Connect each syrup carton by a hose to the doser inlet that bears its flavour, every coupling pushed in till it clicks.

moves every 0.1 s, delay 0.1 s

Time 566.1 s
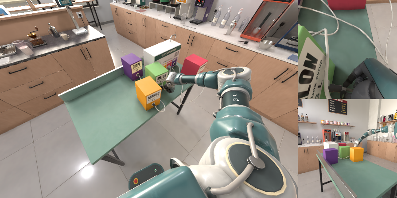C553 R533660402445579529583547530000t515537624i516556625m506544573r490540564l479539559e580569323

Rm500500497r500500497l501501497
Rm500500497r500500497
Rt502516495i502483494m500500497l500500498
Rt502519493i502480492m500500497r500500497l500500498
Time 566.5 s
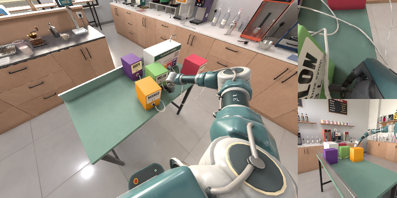C553 R533660402445579529583547530000t515538624i518556625m506544569r491540560l479540555e580569323

Rt502522491i502477489m500500497l500500498
R496498501t504531485i505469483m500500497r499501498l500501498
R492496503t504524490i505475488m500500497r499501498l500501498
R489495505t504525489
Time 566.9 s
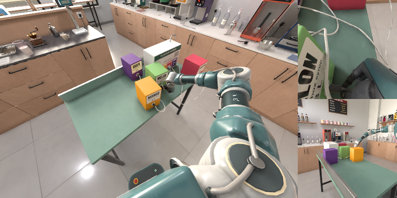C553 R533660402446579529583547530000t514538624i518555625m506544566r490541558l479540553e580569323

Rt505528487i505471485m500501498r500501499l500501499
Rt507532484i507468482r500502499
Rt508534482i508465479
Rt508536481i508463478
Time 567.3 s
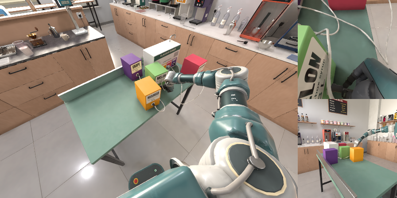C553 R531660403446579528584547529000t512539623i516555625m507545563r490542556l478541551e578569325

R492497504
R489497507t507529484i507468481
R488498509t507530484i507466480
Rt507528485i507468481
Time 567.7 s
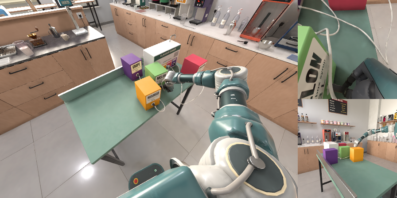C553 R531660404446580528584546529000t512544622i516553625m507545563r490543556l478541551e577569325

Rt506523489i506472486m500500501r500500501
Rt505517492i504477489m500500502l500500501
Rt505512496i503482493m500500503r500499502l501499502
R490498507t504507498i502487495m500499503r500499503
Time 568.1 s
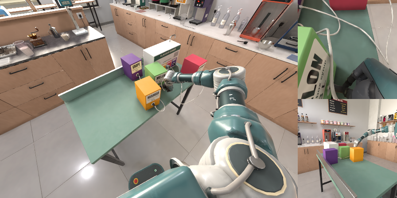C553 R530660405446580528584546529000t512544622i516554626m507545564r490543556l478541551e576569326

R489497509t503502500i500491497m500499503r500499503l501499503
R490501506m500499503r500499503
Rm500500503r500499503l500499503
Rm500500503
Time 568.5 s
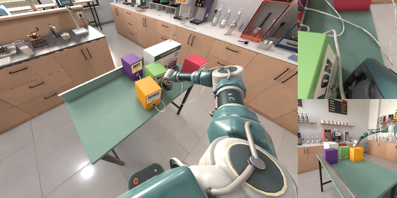C553 R529658407446579529583547529000t511543623i516553625m507544567r490541560l479540554e575569326

hold
Rr500500501
R497500497501501500500t504502499i501494498m500500501
R499498494501504500500t504496500i500501499m500500502r500500502l501500502
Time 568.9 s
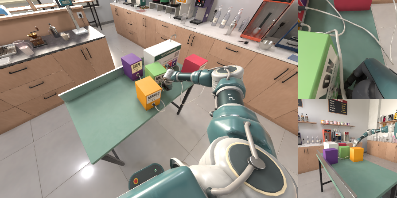C553 R529658407446579529583547530000t511543623i516553625m507544570r490541562l478539556e575569326

R501498491500506500500t504490501i499508500m500500503l500500502
R502499488500508500500t503488502i498510500m500500503r500500502
R502501488500508500500t501490501i498510500r500500502l500500502
R502504489500508500500t500493501i499505500
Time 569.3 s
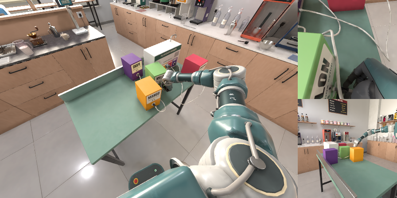C553 R529658404448578534585547523001t515535624i516558625m507544573r490541564l478539558e577569324

R501506491500506500500t501495500
R500507494500504500500
R500506496t500498500
hold
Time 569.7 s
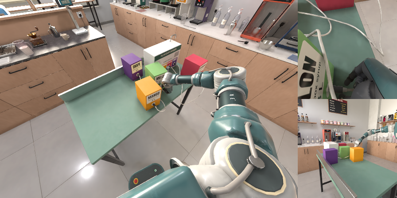C553 R530660402451578538587547516010t516528624i515563625m507544574r490541565l479539560e577570324

hold
Rt499501500
Rt499502500
R499499498
R498499497t499502500
R498499497499500500500t500505500i501496500
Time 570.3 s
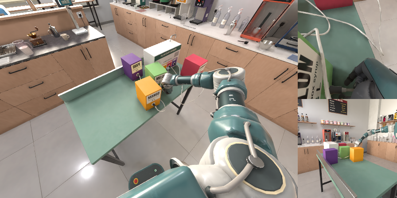C553 R530661401451578538587547515010t515529624i515563625m507544574r490541566l479539560e577570324

Rt500505500
Rt500505500i500496500
Rt500505500i500496500
Rt500504500i500496500
